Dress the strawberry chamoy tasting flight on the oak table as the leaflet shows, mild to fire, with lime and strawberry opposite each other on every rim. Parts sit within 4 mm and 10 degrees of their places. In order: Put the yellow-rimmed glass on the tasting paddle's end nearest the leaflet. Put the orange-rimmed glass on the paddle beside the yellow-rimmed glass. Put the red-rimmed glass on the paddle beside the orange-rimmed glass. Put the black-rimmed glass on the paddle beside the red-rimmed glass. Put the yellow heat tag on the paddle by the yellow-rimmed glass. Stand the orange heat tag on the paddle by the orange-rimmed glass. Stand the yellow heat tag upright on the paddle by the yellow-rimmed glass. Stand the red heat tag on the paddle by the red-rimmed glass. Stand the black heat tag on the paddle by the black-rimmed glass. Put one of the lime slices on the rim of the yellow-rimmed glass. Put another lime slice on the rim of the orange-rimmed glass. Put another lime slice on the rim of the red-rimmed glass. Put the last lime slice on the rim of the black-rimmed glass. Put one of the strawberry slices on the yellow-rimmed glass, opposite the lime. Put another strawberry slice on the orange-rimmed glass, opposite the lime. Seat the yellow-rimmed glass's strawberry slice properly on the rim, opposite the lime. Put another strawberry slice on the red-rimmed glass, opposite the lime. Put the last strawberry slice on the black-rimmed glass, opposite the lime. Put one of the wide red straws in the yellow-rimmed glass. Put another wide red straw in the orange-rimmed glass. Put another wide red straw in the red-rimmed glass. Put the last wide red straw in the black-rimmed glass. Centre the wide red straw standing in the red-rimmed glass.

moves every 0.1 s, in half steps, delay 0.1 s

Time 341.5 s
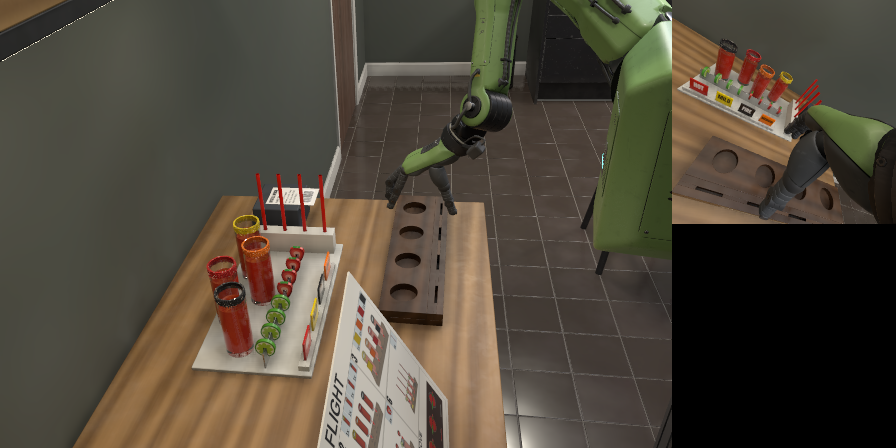C533 R531653496500600500406500533096t515488623i521606624m504606625r487607622e572541520

hold
B500500506
B500500520
R499500499 B500500539
B500500554
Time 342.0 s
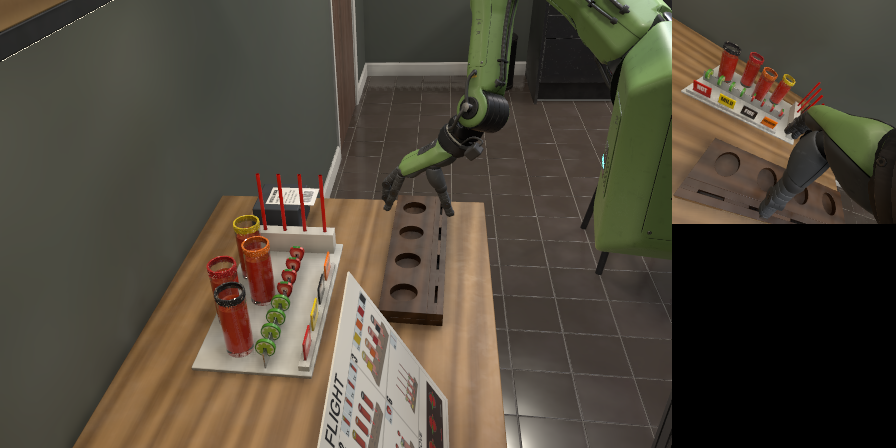C533 R526653492500600500404500528096t515488623i521606624m504606625r487607622e566541519

R495500497 B500500561
B500500558
B500500546
B500500528
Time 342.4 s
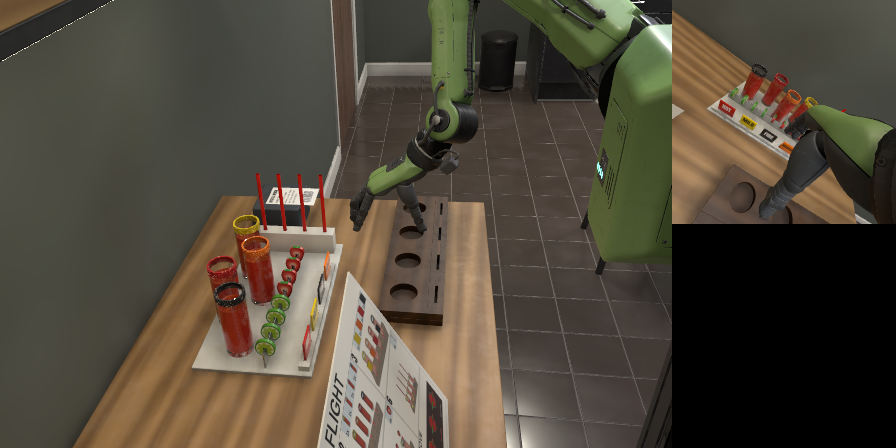C533 R513653479500600500401500514096t515488623i521606624m504606625r487607622e551541512

R504500502
R504500502
hold
hold
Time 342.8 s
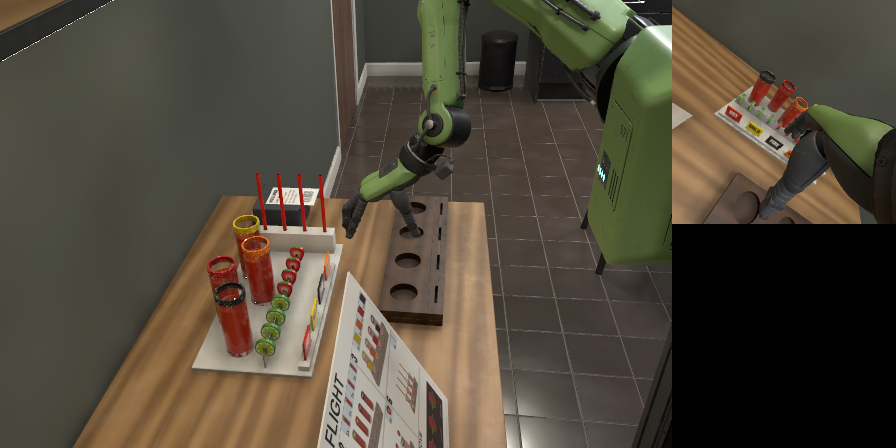C533 R511653476500600500401500510096t515488623i521606624m504606625r487607622e545541509

hold
hold
Rr500499500
Ri501500500m501500500r500482501
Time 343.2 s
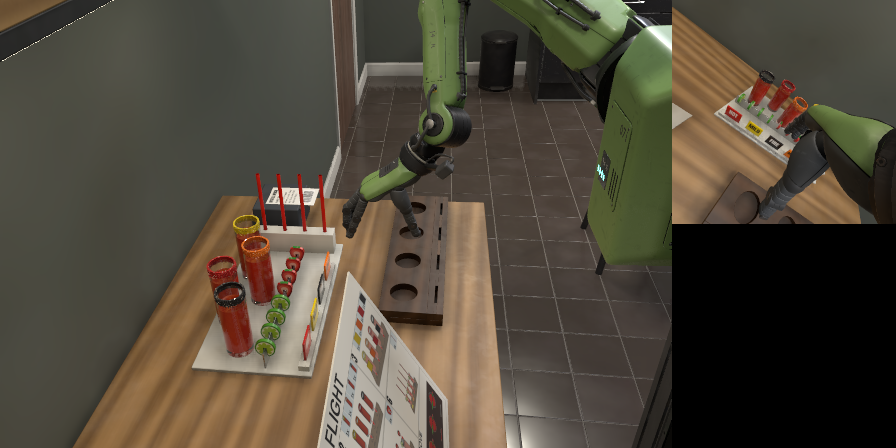C533 R511653477500600500401500511096t515488623i521606624m504606625r487606622e546541509

Ri502500500r501452490
Rm502500500r502437461
Ri502500500r502455449
hold
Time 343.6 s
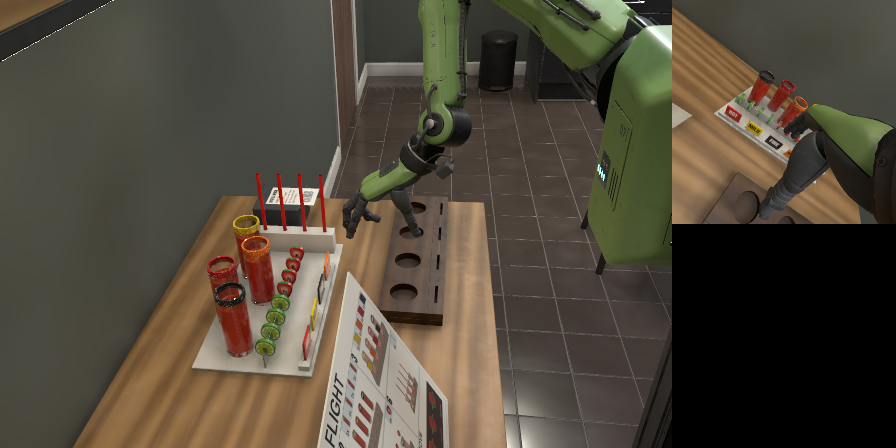C533 R511653477500600500401500511096t515488623i523605624m505606625r489547599e546541509

Rr501498480
Rr500500492
R500500500t500503501i500494501m500497500r500500495
R500496512499502503500t500511501i500485501m500488500r500500498
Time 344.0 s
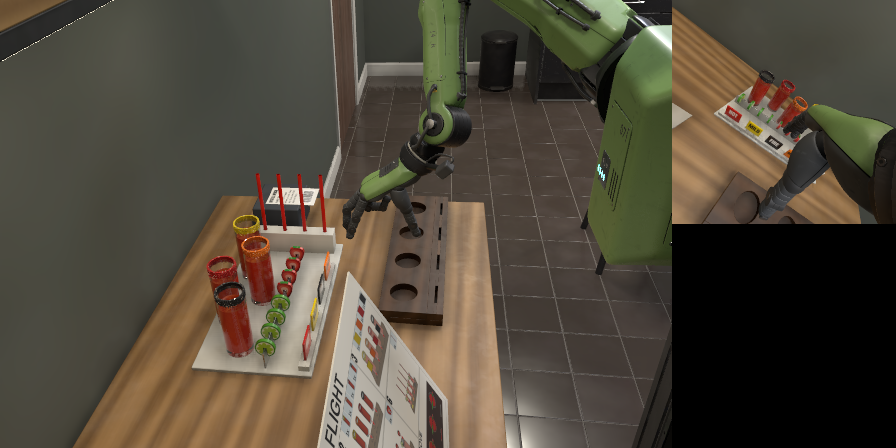C533 R511653477500600500401500511096t515488623i524605624m506606625r490540567e546541509

R498492524498506508500t500511501i500486501m500488500
R498488539495510515500t500512500i500489500m500488500
R498488548495514519500t500511500i500496500m500489500
R499488552495516522500t500506500i500496500m500495500
